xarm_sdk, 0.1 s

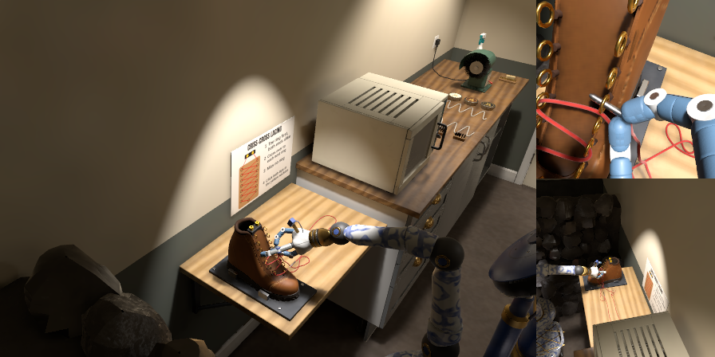R 660 -6 946, 85 15 -51, -2 -95 -32, 57, tips 0 -92 137, 9 0 131, -9 0 131. Base. Camera 121 1125 2038, 38 -75 -54, -87 -48 5
arm.set_servo_cartesian([660.1, -5.8, 946.1, -148.1, -53.4, -27.9])
arm.set_gripper_position(341)
arm.move_thumb(0.0, -92.3, 136.9)
arm.move_index(8.6, 0.1, 130.7)
arm.move_middle(-8.7, -0.5, 130.8)
base.move(0.0, 0.0, 0.0)

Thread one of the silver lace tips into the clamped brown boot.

arm.set_servo_cartesian([660.5, -4.6, 944.9, -142.0, -51.7, -34.2])
arm.set_gripper_position(249)
arm.move_thumb(0.0, -91.8, 137.3)
arm.move_index(2.6, -0.6, 126.9)
arm.move_middle(-2.5, -1.1, 126.9)
base.move(-0.1, 0.0, 0.0)
